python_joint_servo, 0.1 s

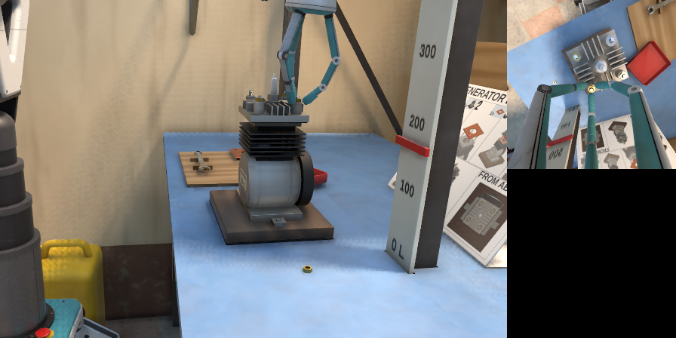R joints 105 42 -94 70 -79 98 166, 627 -228 1010, -6 5 -100, 74 68 -1, 19, tips 0 -16 199, 14 8 200, -13 8 199. Torso joints 311. Camera 443 -1052 1121, 13 95 -29, 99 -12 5
arm.servo_j([1.840, 0.724, -1.649, 1.215, -1.385, 1.703, 2.899])
arm.gripper.move(0.019)
arm.move_thumb(0.000, -0.016, 0.199)
arm.move_index(0.014, 0.008, 0.200)
arm.move_middle(-0.013, 0.008, 0.199)
torso.move(0.311)

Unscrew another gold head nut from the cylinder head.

arm.servo_j([1.840, 0.726, -1.649, 1.217, -1.385, 1.702, 2.899])
arm.gripper.move(0.013)
arm.move_thumb(0.000, -0.012, 0.199)
arm.move_index(0.010, 0.005, 0.200)
arm.move_middle(-0.010, 0.006, 0.199)
